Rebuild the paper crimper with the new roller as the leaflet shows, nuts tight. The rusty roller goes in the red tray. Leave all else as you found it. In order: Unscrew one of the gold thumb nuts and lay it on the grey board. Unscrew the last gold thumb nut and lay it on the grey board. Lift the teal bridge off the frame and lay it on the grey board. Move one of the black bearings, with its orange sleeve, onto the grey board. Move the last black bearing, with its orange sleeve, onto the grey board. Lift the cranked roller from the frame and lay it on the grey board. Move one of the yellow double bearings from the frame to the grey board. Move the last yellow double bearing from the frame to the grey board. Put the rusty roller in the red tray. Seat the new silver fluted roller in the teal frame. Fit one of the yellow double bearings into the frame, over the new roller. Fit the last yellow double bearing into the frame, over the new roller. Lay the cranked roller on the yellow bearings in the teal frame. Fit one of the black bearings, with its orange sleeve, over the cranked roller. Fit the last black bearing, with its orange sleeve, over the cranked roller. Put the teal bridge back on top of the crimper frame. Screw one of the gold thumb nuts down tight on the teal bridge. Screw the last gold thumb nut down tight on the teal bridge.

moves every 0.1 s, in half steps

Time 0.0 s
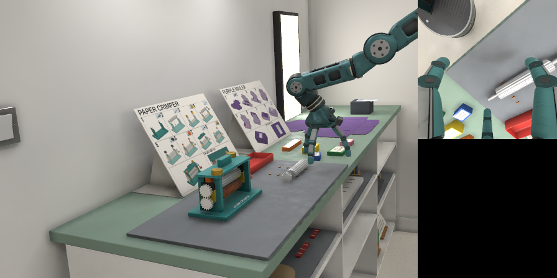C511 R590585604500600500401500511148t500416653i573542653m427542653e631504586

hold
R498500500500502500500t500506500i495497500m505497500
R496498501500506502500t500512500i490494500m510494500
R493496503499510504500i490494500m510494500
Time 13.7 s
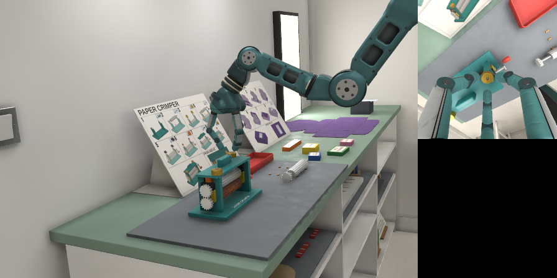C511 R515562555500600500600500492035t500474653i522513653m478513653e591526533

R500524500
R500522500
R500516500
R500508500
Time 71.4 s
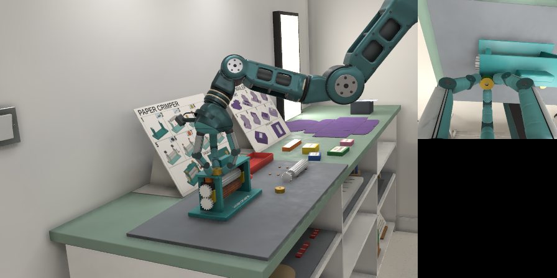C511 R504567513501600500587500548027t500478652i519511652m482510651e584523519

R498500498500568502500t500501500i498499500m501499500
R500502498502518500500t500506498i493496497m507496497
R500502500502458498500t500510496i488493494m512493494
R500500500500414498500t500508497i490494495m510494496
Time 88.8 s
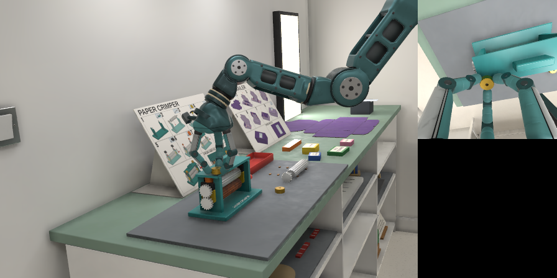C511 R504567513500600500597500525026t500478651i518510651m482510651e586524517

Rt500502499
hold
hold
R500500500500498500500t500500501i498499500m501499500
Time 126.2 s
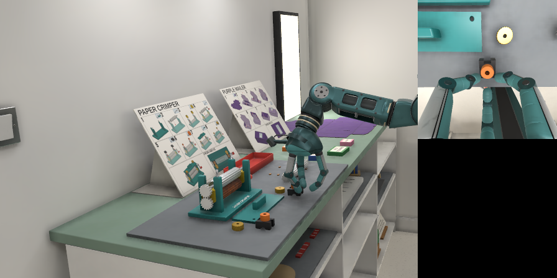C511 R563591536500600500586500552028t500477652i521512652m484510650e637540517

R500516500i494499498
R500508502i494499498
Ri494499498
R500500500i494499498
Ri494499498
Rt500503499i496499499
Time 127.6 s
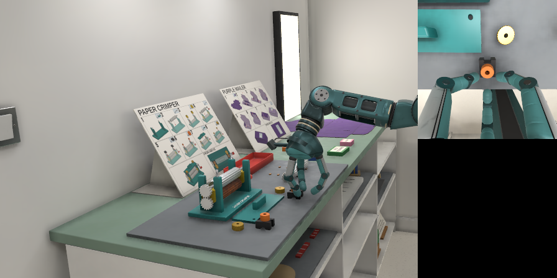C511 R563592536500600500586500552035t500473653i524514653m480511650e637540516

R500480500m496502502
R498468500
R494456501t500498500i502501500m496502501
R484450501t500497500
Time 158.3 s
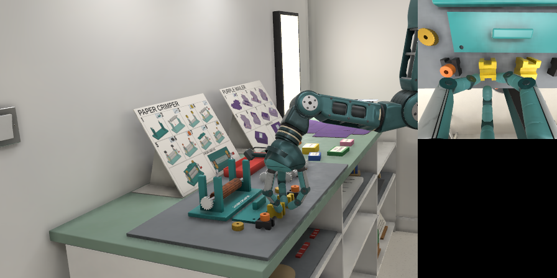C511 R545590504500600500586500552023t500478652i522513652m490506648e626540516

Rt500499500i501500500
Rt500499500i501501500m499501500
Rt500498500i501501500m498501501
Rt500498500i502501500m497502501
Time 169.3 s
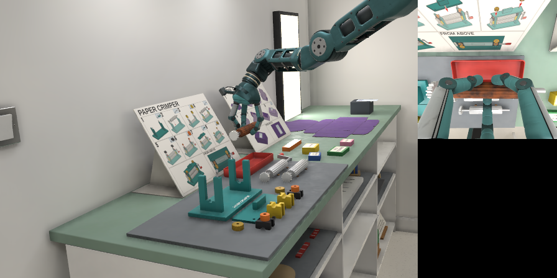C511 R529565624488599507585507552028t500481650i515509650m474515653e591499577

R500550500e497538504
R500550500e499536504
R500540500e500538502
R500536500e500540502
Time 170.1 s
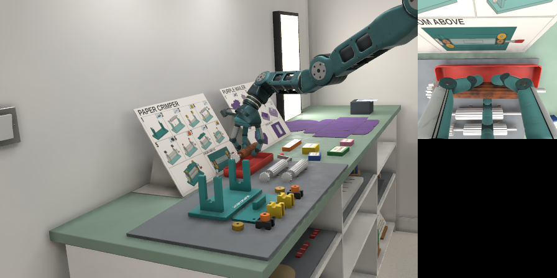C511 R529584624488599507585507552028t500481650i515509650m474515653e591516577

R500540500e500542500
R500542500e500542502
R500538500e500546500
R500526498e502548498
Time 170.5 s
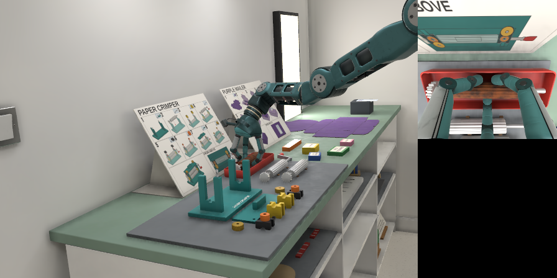C511 R529591624488599507585507552028t500481650i515509650m474515653e591525577

R500512498e502530498
hold
hold
hold
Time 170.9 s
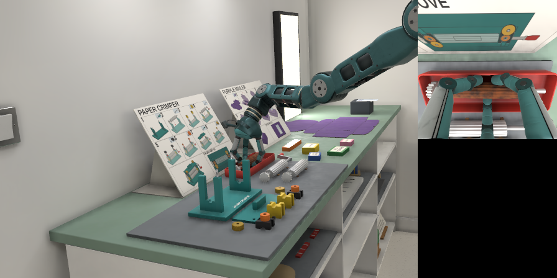C511 R529593624488599507585507552028t500481650i515509650m474515653e591528577

hold
R500504500t500505498i491495496m519489492
R500504500500498500500t500499500i498499499m512493495
Rt500491502i507504502m503498498
Rt500487503i512507503m499501500
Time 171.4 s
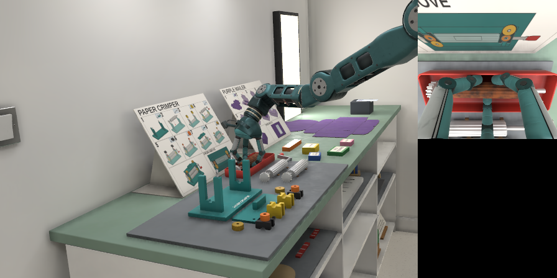C511 R529593624488599507585507552030t500479650i516509650m474515653e591527577

Rt500488503i513508503m498501500
R500502500t500490502i514508503
Rt500491501i514508502m497502499
Rt500491501i515509502
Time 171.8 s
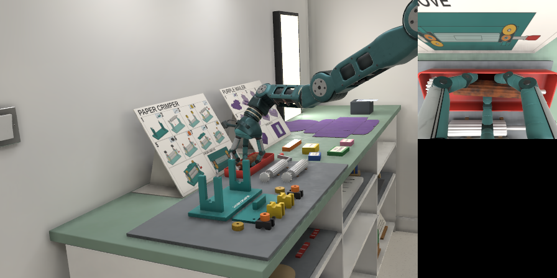C511 R529593624488599507585507552039t500470652i522512651m476514653e591528577

Ri515508502m495503499
Ri515508503m493504500
Ri514508503m492505500
R500498500t500496501i514508503m491505501
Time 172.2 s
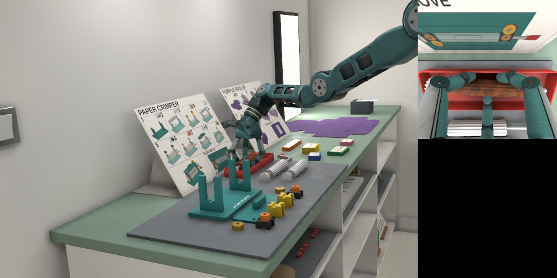C511 R529593624488599507585506552042t500467652i525514651m477513651e591528577

R500488500t500496502i515508504m490506502e502488500
R500472502t500499500i505503502m497502501e502468500
R500454502t500508498i492495498m505497498e502456502
R500444500500500502500t500514495i480488492m515491494e502460498
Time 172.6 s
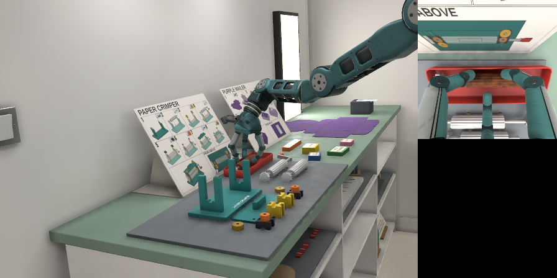C511 R529587624488599507585507552050t500466652i531518653m474515652e591523577

R500450498t500514495i480488492m516491493e502460498
R500454500t500497502i504503502m493504503e500456500
R500458500e500456500
R500456500e500458500
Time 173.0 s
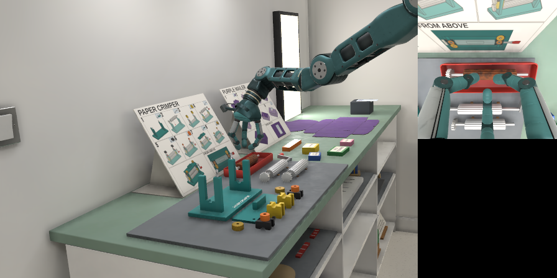C511 R529578624488599507585507552029t500474651i519511649m482510649e591514577

R500458500t500497501e500458500
R500458500i502501500e500458500
R500458500m499501500e500460500
R500460498e500460500
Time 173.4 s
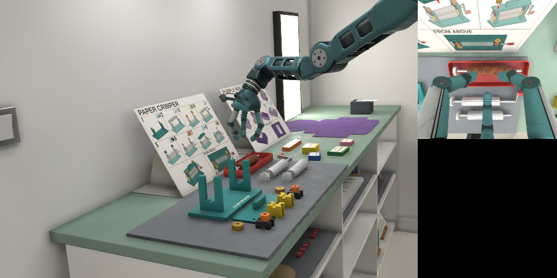C511 R529568624487599507585507552046t500469653i527516652m473515653e591506577

R500460498e500458500
R500464500e500454500
R500472500e498454502
hold
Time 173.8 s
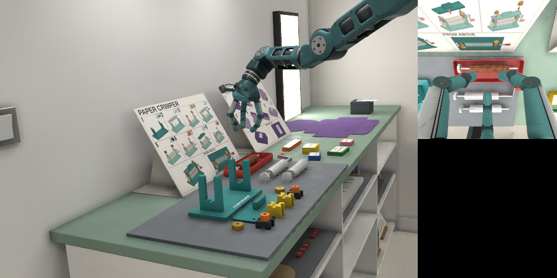C511 R529562624488599507585507552047t500469653i527516652m473516653e591497577

hold
hold
hold
hold
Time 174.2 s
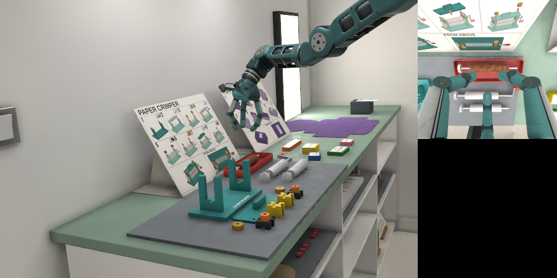C511 R529561624488599507585507552047t500469653i527516652m473516653e591496577

R509502495t500498500i502501500m498501500
R518506489500500498500t500496500i504502500m496502500
R530512480498500498500
R536514476498500498500
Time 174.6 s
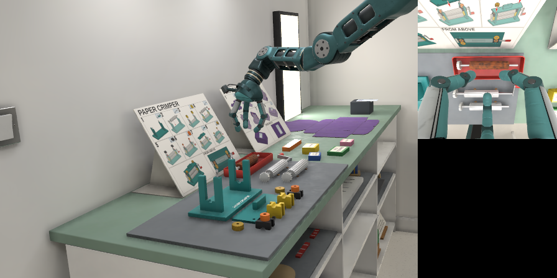C511 R532562622488599506585507552053t500465653i530517652m470517653e594502574

R550522468497500495500
R559526461497500493500
R571530453495500493500
R577534448495500493500
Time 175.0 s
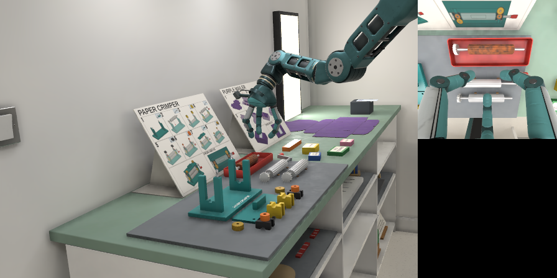C511 R544567614492600504585505552055t500465653i531518652m469518653e602515566

R580536446495500493500
R579534448497500491500
R571530453497500493500
R564528458495500493500
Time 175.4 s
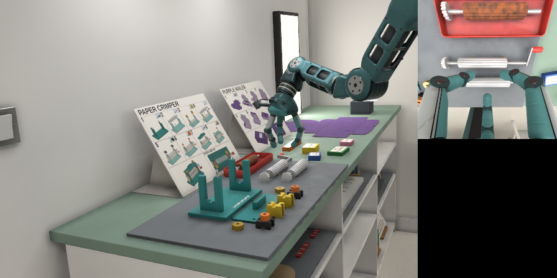C511 R561574603496600502585502552055t500465653i531518652m469518653e612527556

R550524466
R541520474497500495500
R530514480499500496500
R520508487
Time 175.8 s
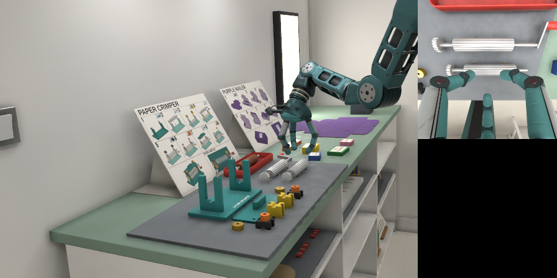C511 R570578597499600500585501552055t500465653i531518652m469518653e618531550

R509504493
hold
R500500500
hold
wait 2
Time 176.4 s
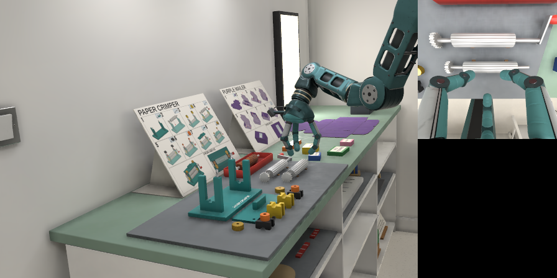C511 R571579597500600500585500552055t500465653i531518652m469518653e618532549

hold
R498506502
R493516503
R489526506
R487534508
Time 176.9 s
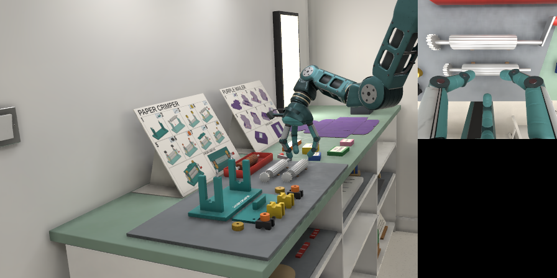C511 R570582597500600500585500552055t500465653i531518652m469518653e618532549

R484542510
R486544510500500500500
R491540507
R496534501
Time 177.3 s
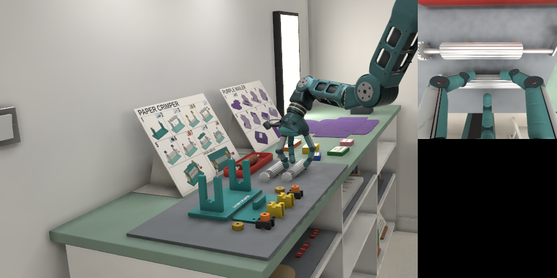C511 R567589599500600500585500552055t500465653i531518652m469518653e616530551

R498526500
R500518500
hold
hold
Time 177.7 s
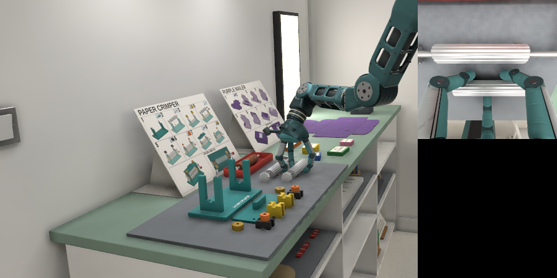C511 R567594599500600500585500552055t500465653i531518652m469518653e616530552

hold
R500500500t500506500i495497500m505497500
Rt500512500i490494500m510494500
Rt500512500i490494500m511494500
Rt500503499i497498499m503498499
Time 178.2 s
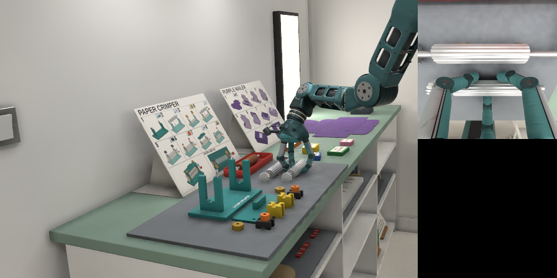C511 R567594599500600500585500552039t500474653i524514653m474515653e616530552

Rt500505497i494496497m508495496
Rt500509495i488493494m515492493
Rt500512495i486492493m517490492
Rt500512496i487492494m519489492
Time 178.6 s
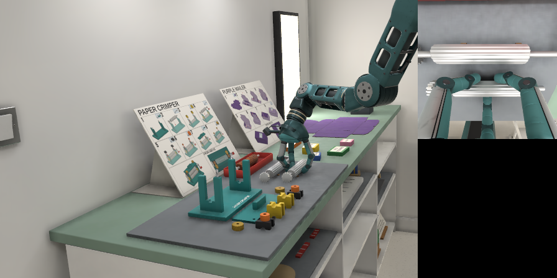C511 R567595599500600500585500552034t500477651i520512651m475515653e616530552

Ri489494495m520489491
Ri489494495m519489492
hold
hold
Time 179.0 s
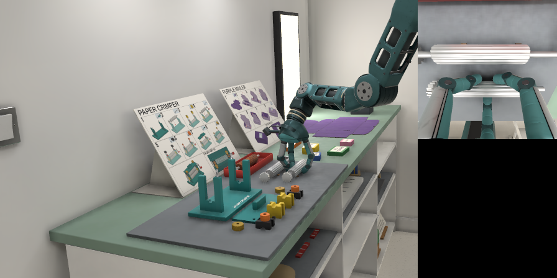C511 R567595599500600500585500552032t500479651i518511650m474515653e616530552

R500488500
R500476498
R495460495
R490450486
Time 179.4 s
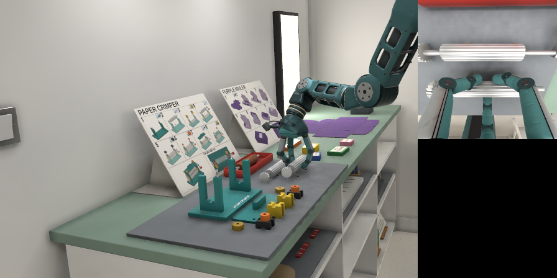C511 R566589598500600500585500552031t500479651i518510650m474515653e616530551

R478440476
R466438462
R452438448
R442440436
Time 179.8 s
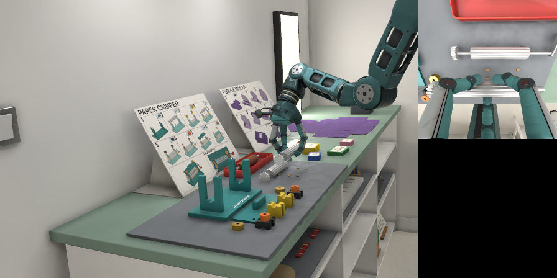C511 R560578592500600500585500552031t500480651i518510650m474515653e614531548

R433444428
R429450424
R428456421
R428460421
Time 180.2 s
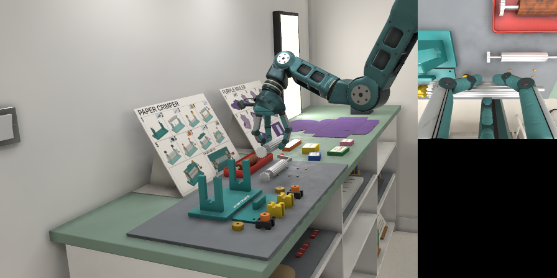C511 R544567574500600500585500552031t500480651i518510650m474515653e608531543

R426464419
R424468419
R424474417
R424476417
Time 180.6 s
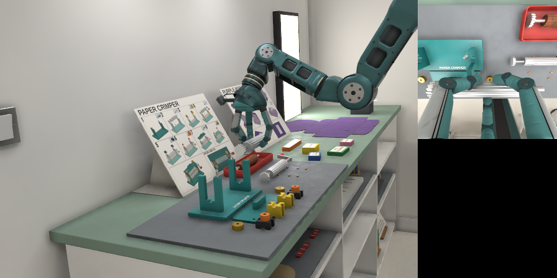C511 R529561557500600500585500552031t500480651i518510650m474515653e599529538

R426480417
R428484421
R433492428
R442496436
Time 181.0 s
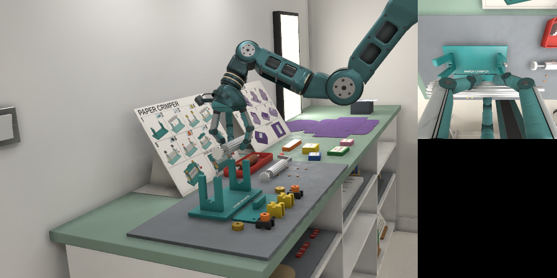C511 R514559541500600500585500552031t500480651i518510650m474515653e589524533

R454504448
R462508459
R478514476
R488514488
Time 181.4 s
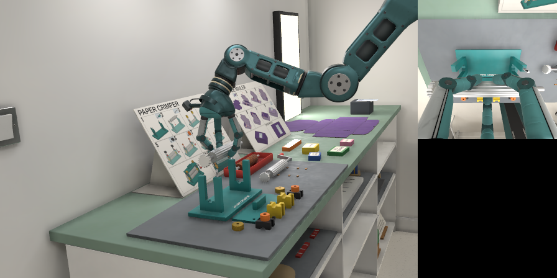C511 R507562534500600500586500552031t500480651i518510650m474515653e584522529

R497510495
R500502498
hold
hold
hold
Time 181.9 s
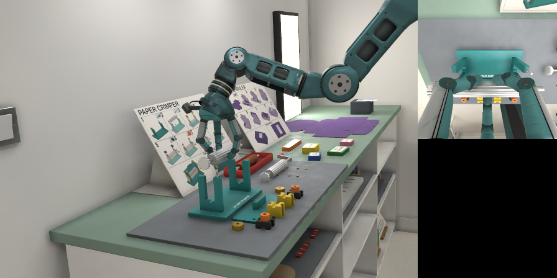C511 R507563533500600500585500552031t500480651i518510650m474515653e584522529

hold
hold
R500504500
R500512500
R500524500
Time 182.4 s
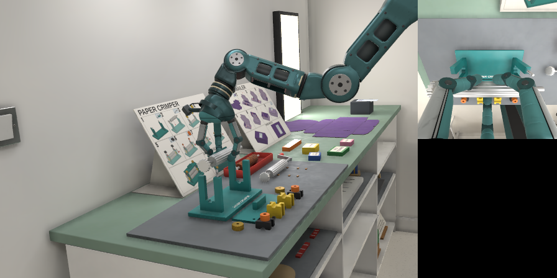C511 R507564533500600500585500552031t500480651i518510650m474515653e585522529

R500530500
R502542500
R500548500
R500554500
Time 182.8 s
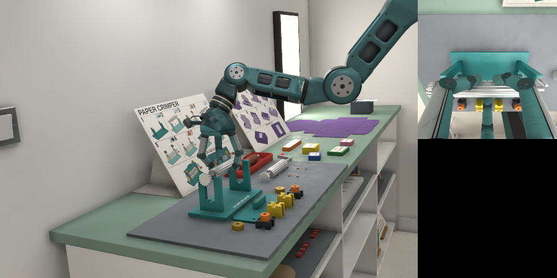C511 R507573533500600500585500552031t500480651i518510650m474515653e586523528

R500554500
R502550500
R502542500
R502532500
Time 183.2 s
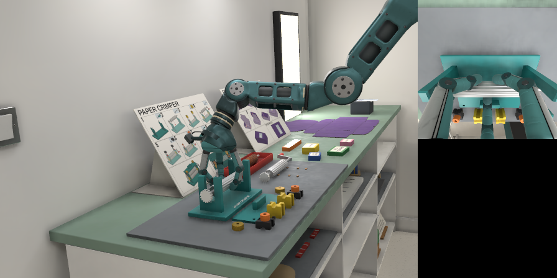C511 R507584533500600500585500552031t500480651i517510650m474515653e586523528

R500522500
R500516500
R500512500
hold
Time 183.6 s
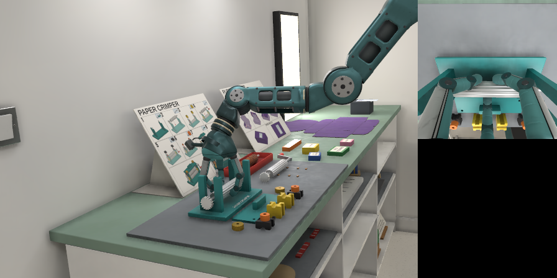C511 R507588534500600500585500552031t500480651i517510649m474515653e586523528

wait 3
R502500500
hold
R502500498
hold
hold
Rt500506497i493496497m518490492
Rt500499500i499500500m510494496
Rt500491501i508504502m502499498
Rt500489502i510506503m498501499
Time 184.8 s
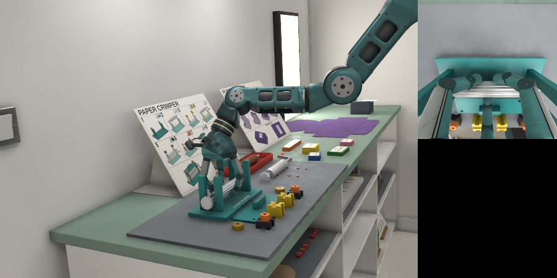C511 R507588534500600500585500552034t500477651i519511650m473515653e586523528

Rt500489502i511506503
Rt500493501i509505502
Rt500498500i503502500
Ri500500499
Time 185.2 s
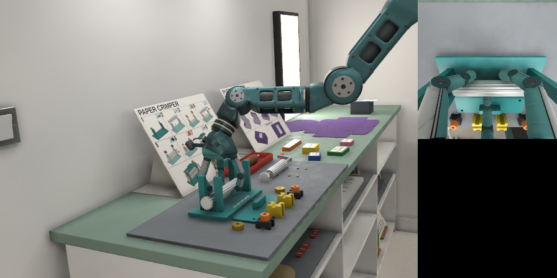C511 R507588533500600500585500552050t500467653i530517653m472516652e586523528

R500500502t500501500i498499500
R498500502
R498500502
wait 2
R500490500
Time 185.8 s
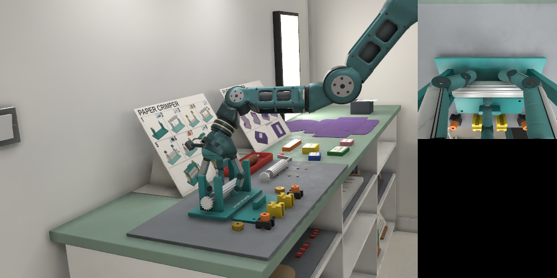C511 R507588534500600500585500552049t500467653i528516653m472516652e586523528

R500480500
R500468500
R502460500
R506460499
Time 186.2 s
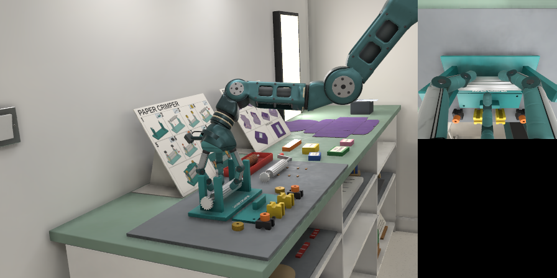C511 R507582534499600500585500552049t500467653i528516653m472516652e586523528

R513466496t500503500i497498500m502499500
R526474492i497498499
R540482488t500507498i491495497m508495498
R559494483t500501500i499499500m501500500
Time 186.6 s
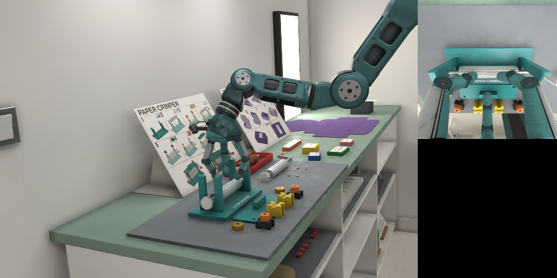C511 R510577533499600500585500552044t500470653i526515652m473516652e591527527

R572500479t500505498i494496498m506497498
R583508475t500499501i503502501m499501501
R591514474
R596522473
